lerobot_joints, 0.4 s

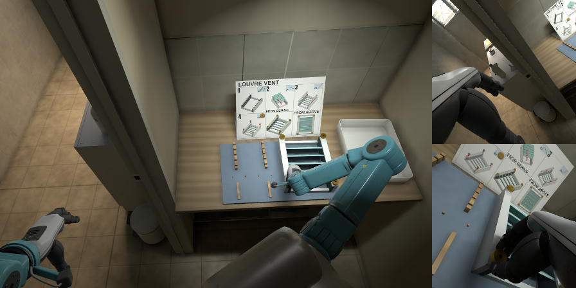R joints 16 108 -55 138 27 -65 130, 288 -490 94, 1 0 -100, 50 -87 0, 19, tips 15 30 124, 21 64 124, 4 64 124. L joints 125 36 -48 79 95 -115 17, 434 218 599, 0 0 -100, -82 57 0, 96, tips 15 12 123, 21 -106 124, 4 -106 125. Torso joints 315. Base. Camera 73 108 1216, 43 -38 -82, -71 -70 -4
{"right_j1.pos": 16.1, "right_j2.pos": 107.9, "right_j3.pos": -54.9, "right_j4.pos": 138.0, "right_j5.pos": 26.6, "right_j6.pos": -65.3, "right_j7.pos": 129.9, "right_grip.pos": 20, "right_thumb_x.pos": 14.6, "right_thumb_y.pos": 30.0, "right_thumb_z.pos": 124.1, "right_index_x.pos": 21.3, "right_index_y.pos": 64.4, "right_index_z.pos": 124.4, "right_middle_x.pos": 4.0, "right_middle_y.pos": 64.1, "right_middle_z.pos": 124.3, "left_j1.pos": 124.6, "left_j2.pos": 36.3, "left_j3.pos": -47.7, "left_j4.pos": 79.1, "left_j5.pos": 94.9, "left_j6.pos": -114.6, "left_j7.pos": 17.4, "left_grip.pos": 100, "left_thumb_x.pos": 15.2, "left_thumb_y.pos": 12.0, "left_thumb_z.pos": 123.1, "left_index_x.pos": 21.2, "left_index_y.pos": -105.7, "left_index_z.pos": 124.2, "left_middle_x.pos": 4.1, "left_middle_y.pos": -106.2, "left_middle_z.pos": 125.3, "t1.pos": 315.0, "forward.pos": 0.0, "left.pos": 0.0, "turn_left.pos": 0.0}

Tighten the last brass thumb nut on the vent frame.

{"right_j1.pos": 15.5, "right_j2.pos": 110.1, "right_j3.pos": -56.8, "right_j4.pos": 137.7, "right_j5.pos": 22.2, "right_j6.pos": -59.6, "right_j7.pos": 128.2, "right_grip.pos": 23, "right_thumb_x.pos": 14.3, "right_thumb_y.pos": 27.4, "right_thumb_z.pos": 123.1, "right_index_x.pos": 21.8, "right_index_y.pos": 65.9, "right_index_z.pos": 123.7, "right_middle_x.pos": 4.1, "right_middle_y.pos": 65.9, "right_middle_z.pos": 124.1, "left_j1.pos": 124.5, "left_j2.pos": 36.3, "left_j3.pos": -47.7, "left_j4.pos": 79.1, "left_j5.pos": 94.9, "left_j6.pos": -114.6, "left_j7.pos": 17.4, "left_grip.pos": 100, "left_thumb_x.pos": 15.2, "left_thumb_y.pos": 12.0, "left_thumb_z.pos": 123.1, "left_index_x.pos": 21.2, "left_index_y.pos": -105.7, "left_index_z.pos": 124.2, "left_middle_x.pos": 4.1, "left_middle_y.pos": -106.2, "left_middle_z.pos": 125.3, "t1.pos": 315.1, "forward.pos": -0.1, "left.pos": 0.0, "turn_left.pos": 0.0}
